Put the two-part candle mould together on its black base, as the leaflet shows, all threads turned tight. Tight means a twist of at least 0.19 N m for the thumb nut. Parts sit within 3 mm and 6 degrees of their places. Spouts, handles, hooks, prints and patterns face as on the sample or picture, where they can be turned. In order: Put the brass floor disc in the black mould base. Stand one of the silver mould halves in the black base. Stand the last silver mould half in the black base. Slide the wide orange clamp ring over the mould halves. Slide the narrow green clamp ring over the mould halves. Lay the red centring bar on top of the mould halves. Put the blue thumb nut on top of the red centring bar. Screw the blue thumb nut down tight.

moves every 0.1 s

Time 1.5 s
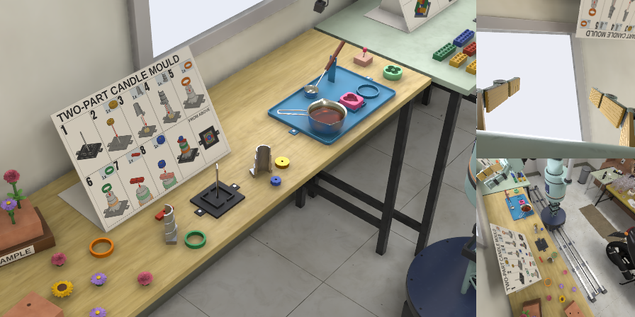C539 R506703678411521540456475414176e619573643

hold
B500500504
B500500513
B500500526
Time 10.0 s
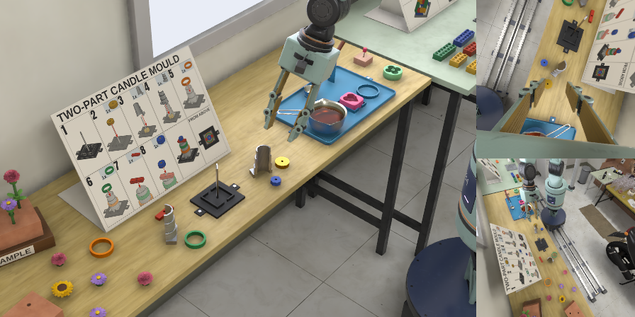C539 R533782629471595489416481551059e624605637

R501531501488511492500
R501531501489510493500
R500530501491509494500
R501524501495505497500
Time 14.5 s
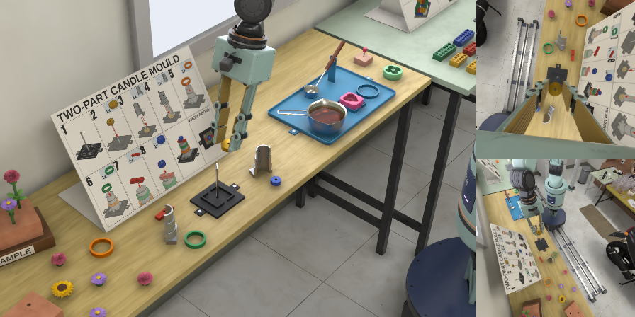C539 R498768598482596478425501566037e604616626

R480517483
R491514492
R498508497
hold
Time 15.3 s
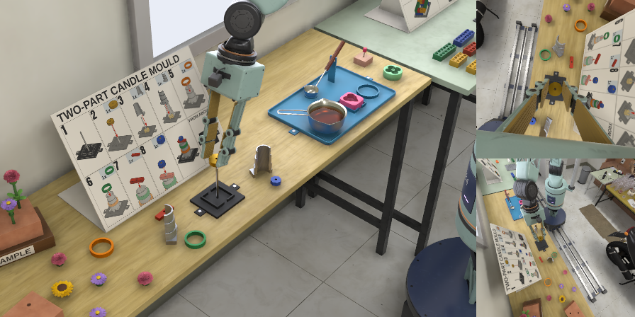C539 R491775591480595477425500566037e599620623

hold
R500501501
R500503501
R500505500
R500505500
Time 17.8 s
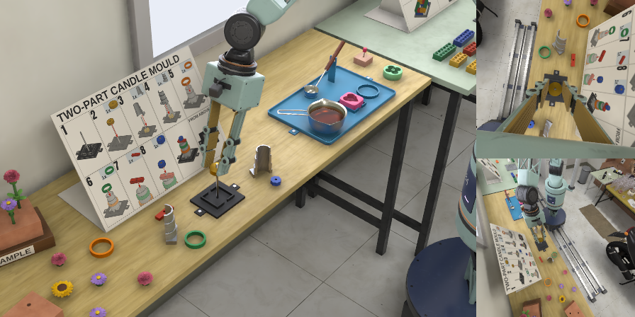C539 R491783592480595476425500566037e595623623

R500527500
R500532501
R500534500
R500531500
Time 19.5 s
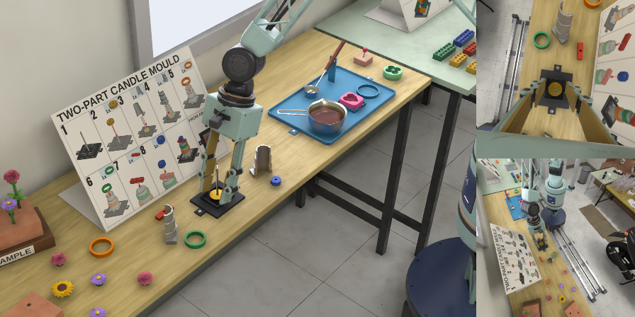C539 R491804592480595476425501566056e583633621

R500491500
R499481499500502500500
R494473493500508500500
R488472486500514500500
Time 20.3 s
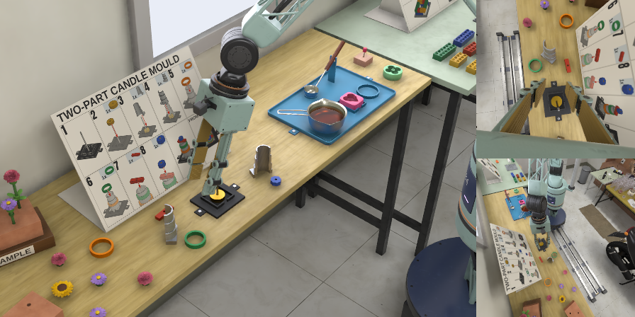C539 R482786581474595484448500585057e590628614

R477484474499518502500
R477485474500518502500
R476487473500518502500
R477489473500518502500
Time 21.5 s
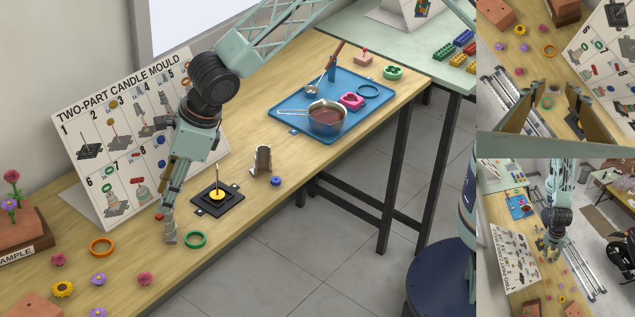C539 R463781559466594499496500600056e585637595

R500501500499500500496
R500507500
R500513500500500500500
R499518500
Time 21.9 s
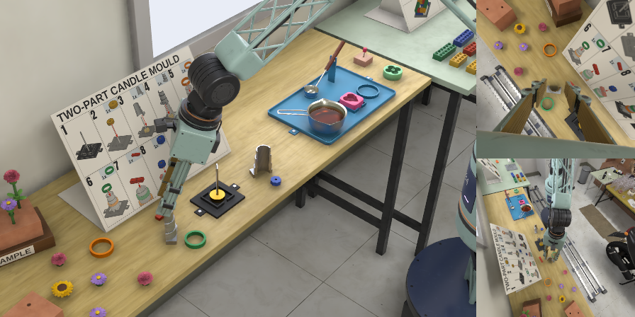C539 R463784559466594498496500600052e584638595

R500517500
R500514500
R500509500
hold
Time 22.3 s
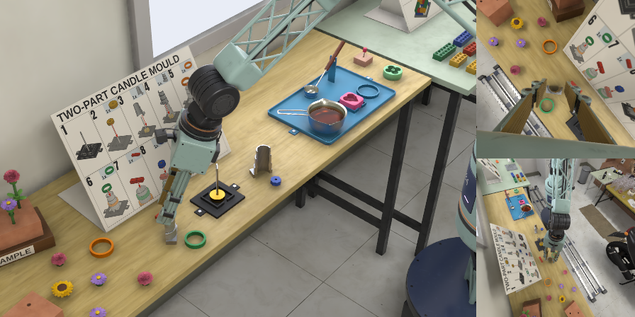C539 R463790559466594499496500600052e582641594

hold
hold
hold
R500500500500500500482
hold
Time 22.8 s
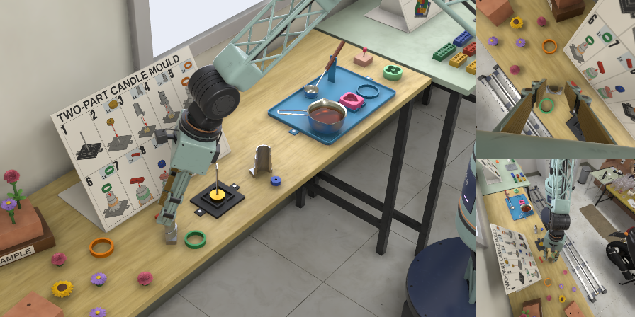C539 R463790560466594499496500600052e582641594

hold
hold
hold
hold
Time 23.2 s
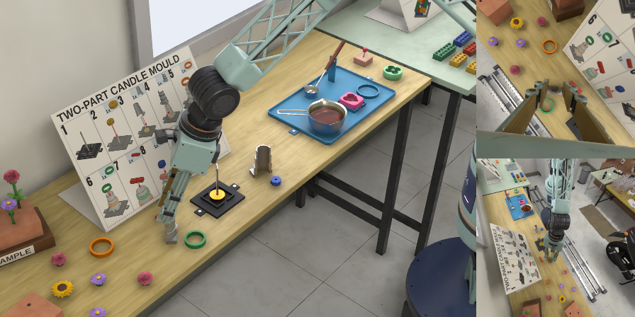C539 R463790560466594498496500600039e582641594

R501499500500500500494
R502489501500502500500
R506478504500505500500
R518469510500511500500
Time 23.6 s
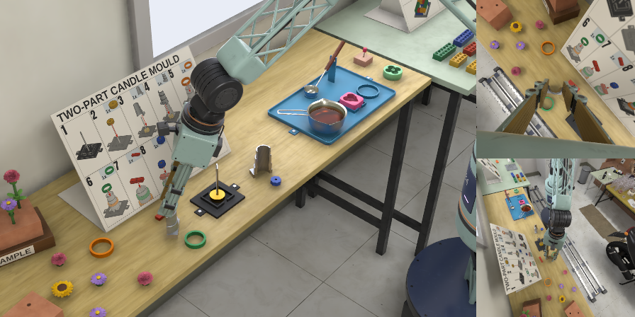C539 R465784561465594500501501600039e584638595

R531467517500517500500
R539468522501519499500
R542472525501520498500
R543479527501520498500
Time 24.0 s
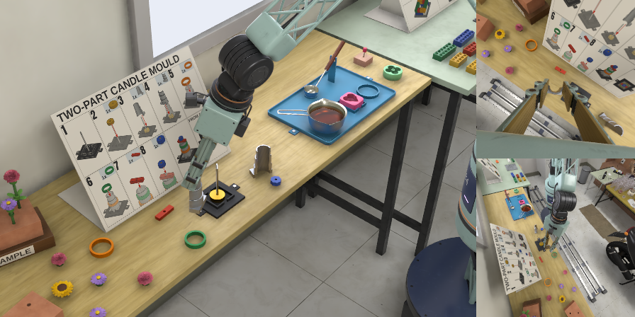C539 R482772570466594509529502596039e598625598

R543483530501520498500
R536498535501520498500
R527514538501520497500
R511529533501519497500
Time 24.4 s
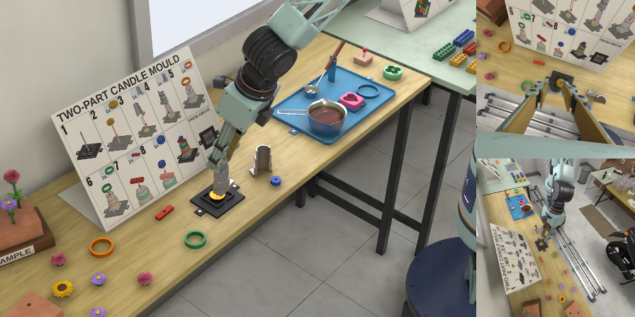C539 R494771583469594516551502586039e606618602

R499534525501517498500
R493530516502512499500
R494519509502506500500
R497508503
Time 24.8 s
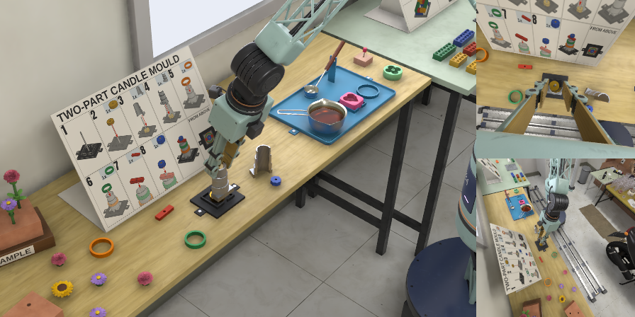C539 R493783591475594523566500575039e598625601

hold
R500500500
hold
hold
R500500500500501500500
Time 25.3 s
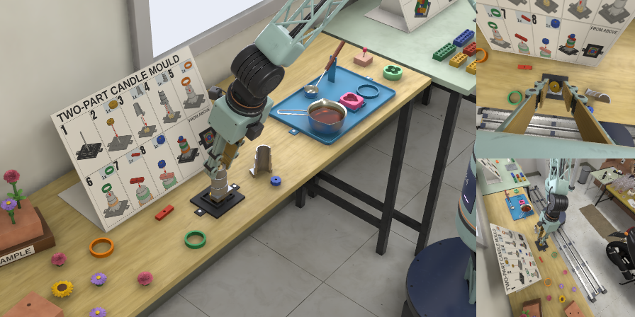C539 R493784591474594523566500575039e597625601

hold
hold
hold
R500500500499499500500
R499502500499498500500
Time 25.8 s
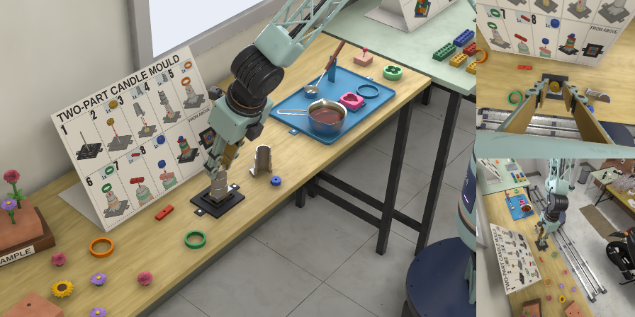C539 R493784591474594523566500575039e597625601

R499504501499498500500
R499505501
R500505501
R500505500
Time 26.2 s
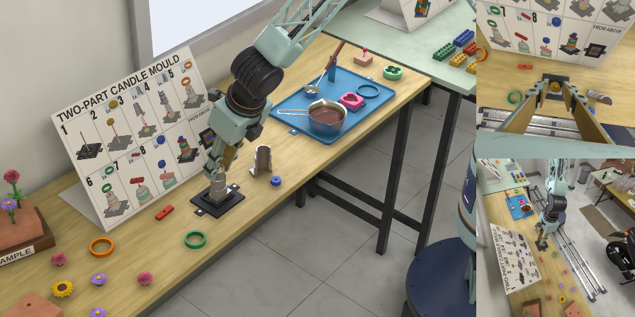C539 R492786591474594521565501576039e596626602

R501505499
R501505499
R501504499
hold
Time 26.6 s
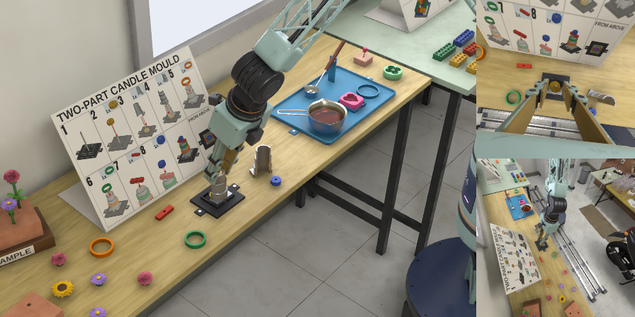C539 R493788591474594522565501576039e595627601

hold
hold
R500501500499500500517
hold
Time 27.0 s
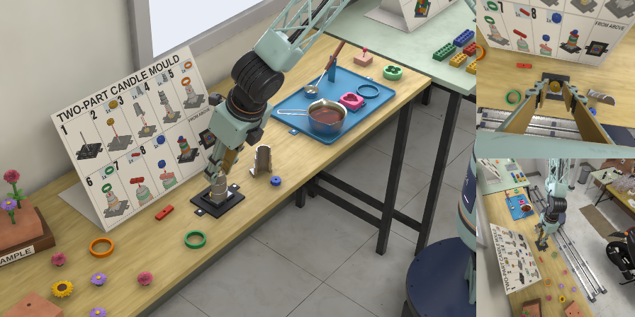C539 R493788591474594521565501576039e595627601

R500501500
hold
R500498500
R500490500
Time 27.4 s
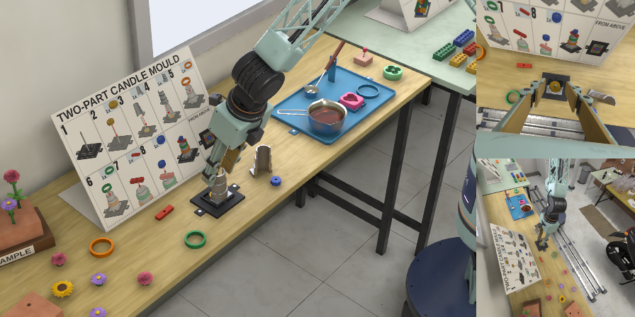C539 R493788591474594521565501576056e595627601

R501479501500501499500
R506467506497505497500
R511462513494509495500
R520465524492511494500
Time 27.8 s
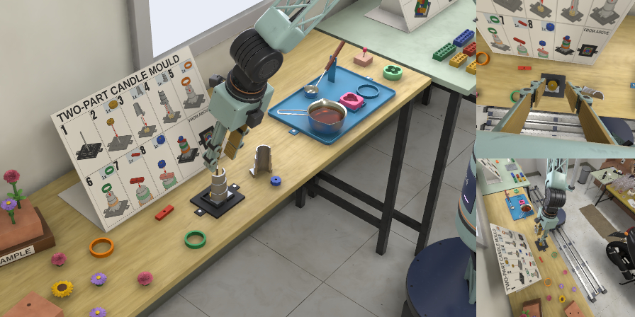C539 R494778593477595520569501573056e601621606

R528475531492511494500
R533486537492512493500
R534495538492512493500
R533506538492512493500
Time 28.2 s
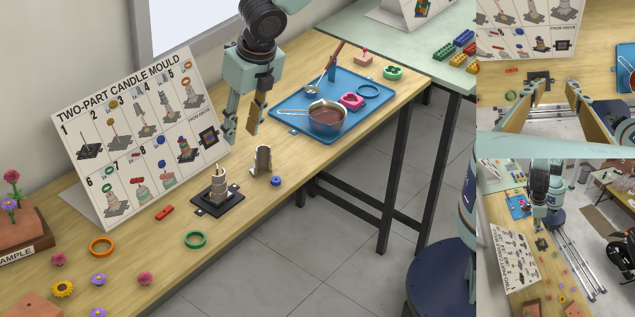C539 R508769608488599510581504558056e610613619

R532514535493511492500
R524524527494510493500
R515529518495509494500
R508526509497506495500
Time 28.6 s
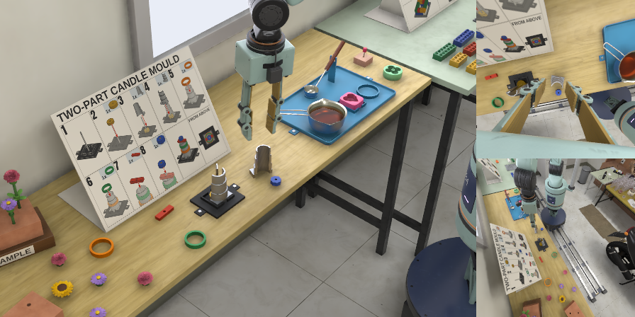C539 R518777620497600501589502545056e608614628

R503518503499503497500
R501509500
hold
R500500500500500500500
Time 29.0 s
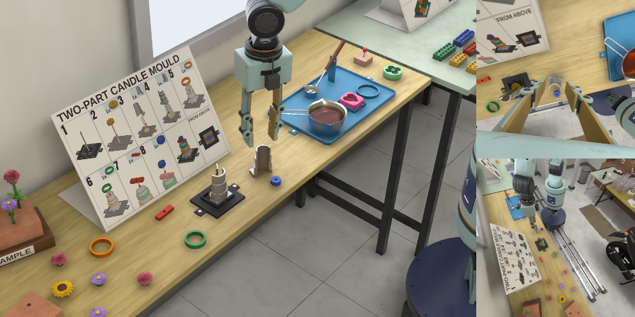C539 R519782621500600500590500543056e604616628

hold
hold
R500507500500500500496
R500514500
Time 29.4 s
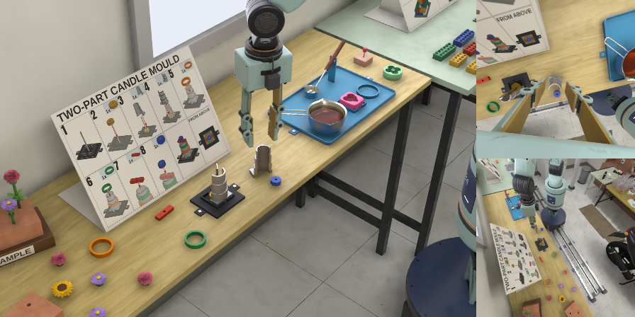C539 R519783621500600500590500543056e603616628

R500518500
R501517500
R500513500
R500509500
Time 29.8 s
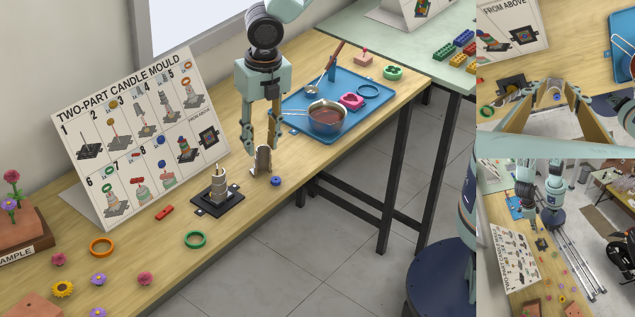C539 R519790621500600500590500543052e599619628

R500504500
hold
hold
hold
R500500500500500500482
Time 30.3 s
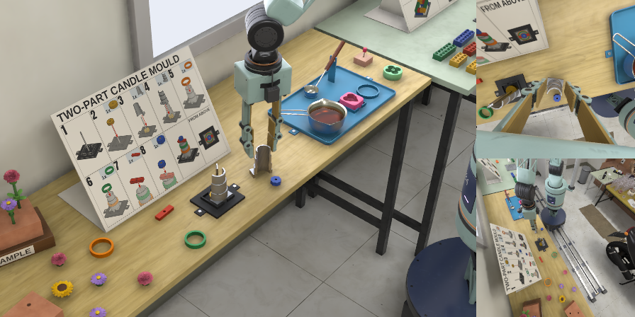C539 R519791621500600500590500543052e599620628

hold
hold
hold
hold
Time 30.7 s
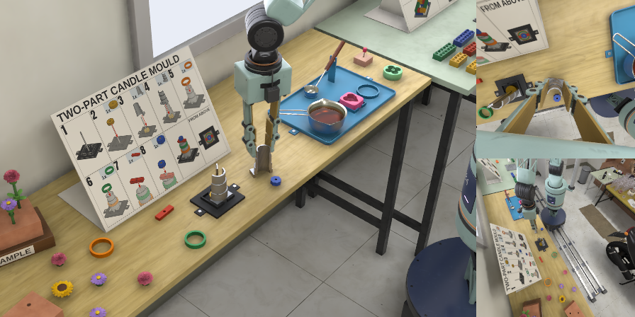C539 R519791621500600500590500543038e598620628

hold
R499495500
R498486499500499500500
R490477496500496500500
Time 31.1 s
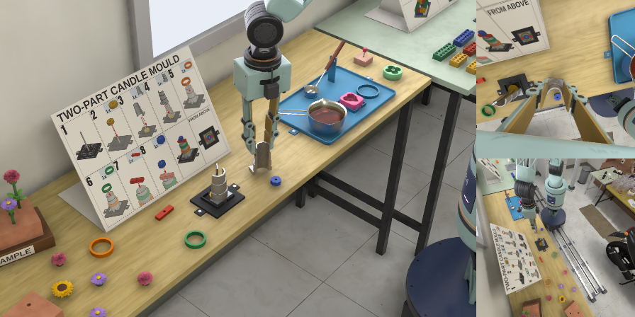C539 R518787621500600500590501544038e600619628

R477473490500492500500
R465475486500490499500
R458479483500490499500
R455485482500490501500
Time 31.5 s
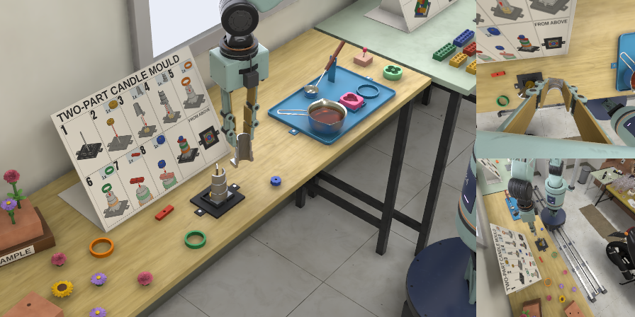C539 R503777614502600500583499556038e597621625

R455488480499489502500
R457495477499489502500
R462504472499489502500
R475515470500490502500
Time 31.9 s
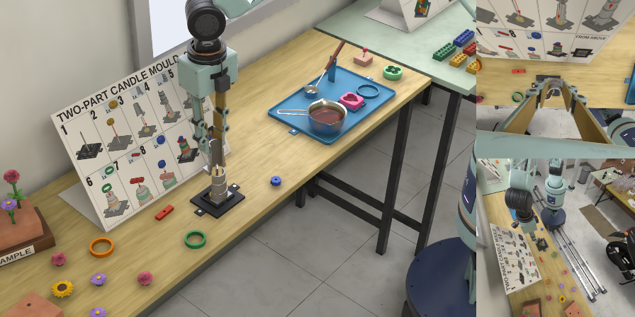C539 R486776604502600500572499569038e586630620

R492522472500491502500
R503523480499493502500
R507517487
R506509494
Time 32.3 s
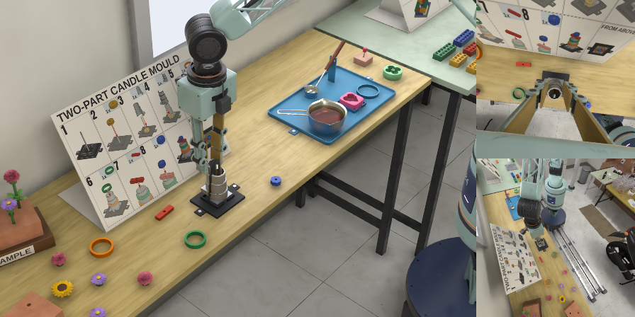C539 R487784596500600500567500575038e583634615

R503504498499499500500
hold
hold
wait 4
R500501500500501500500
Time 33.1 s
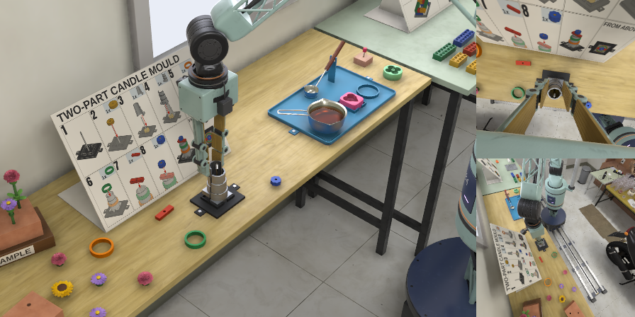C539 R487785596500600499566500575038e583634615

R501503499
R501504499501501500500
R501505499
R501505499
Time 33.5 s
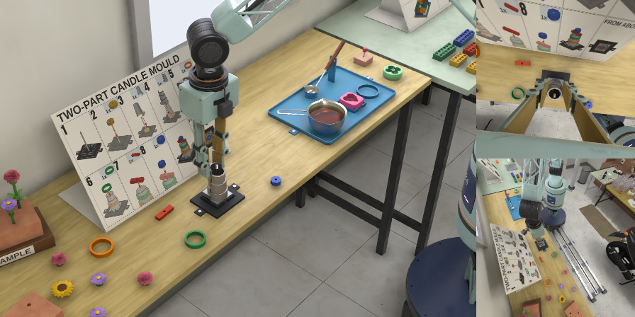C539 R488787595500600500567500574038e583634614

R501506499
R500505500
R500506500
R500504500
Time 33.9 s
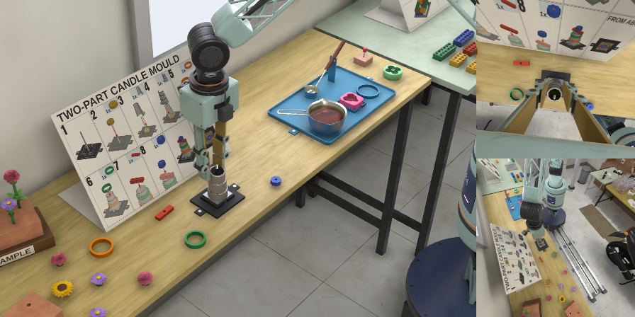C539 R488789595500600500567500574038e582635614

hold
hold
R500501500500500500535
hold
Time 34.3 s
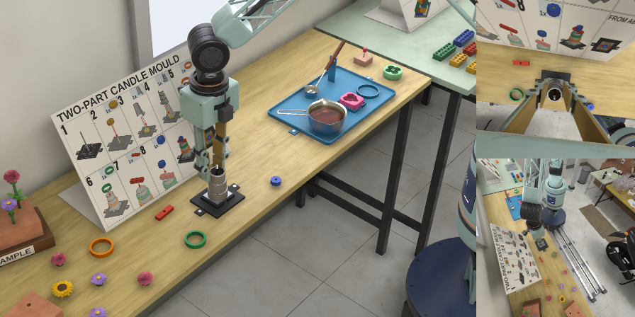C539 R488789595500600500567500574038e582635614

hold
hold
hold
hold
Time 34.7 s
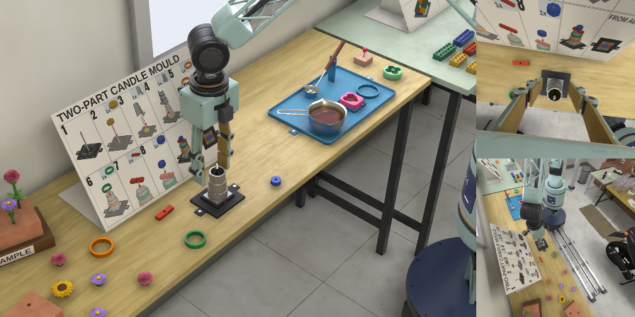C539 R488790595500600500567500574073e582636614

R500498500
R500490500
R499479500500498501500
R496470497500491502500
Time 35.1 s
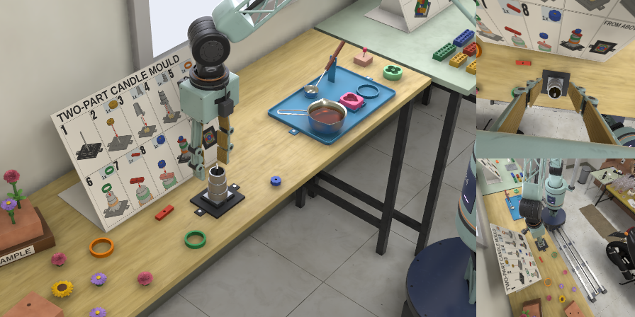C539 R488784595499600500565501576073e584634614

R491466494500484504500
R484471488500482504500
R477478483500482504500
R471489479500482504500
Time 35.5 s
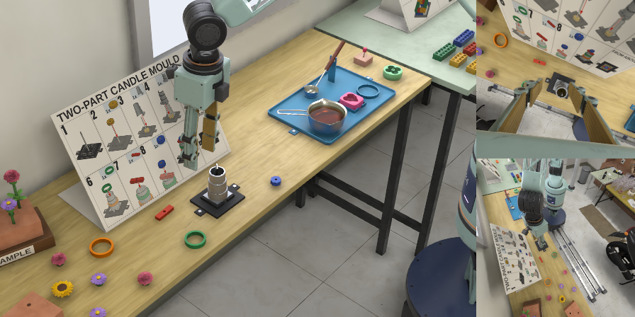C539 R481773591494600499545504589073e587631613

R470495478499481505500
R469503478499481505500
R468506478499482505500
R468509477499482506500
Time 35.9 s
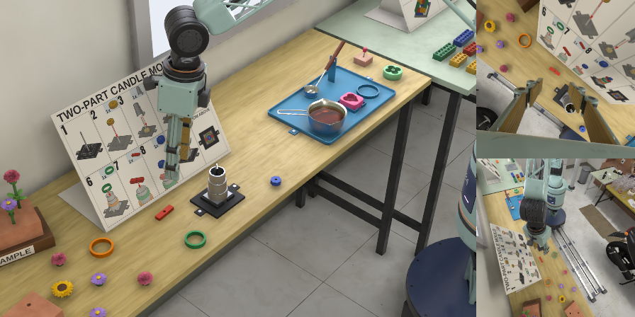C539 R467773580489599496515506599073e581637609

R469511478499482506500
R470512478499482506500
R470514479499481506500
R471514479499481506500
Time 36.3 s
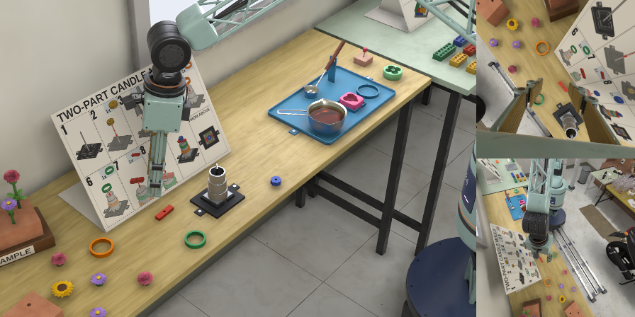C539 R454778570485598492487506599073e573646605

R470514479499482507500
R470515478498482507500
R470515479498482506500
R470516479499482506500
